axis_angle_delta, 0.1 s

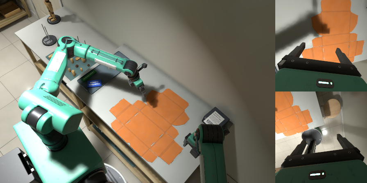R 468 -340 451, 0 0 -100, 0 -100 0, 110. L 610 200 174, 20 -19 -96, -14 -98 17, 110. Base. Camera 88 -427 1380, 35 43 -83, 79 -62 0

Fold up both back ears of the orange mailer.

right position: 0.0 0.0 0.0; rotation: 0.42 -0.91 0.00 0.1
left position: -2.4 2.9 -1.7; rotation: 0.44 0.63 0.64 10.9
base: 0.0 0.0 0.0
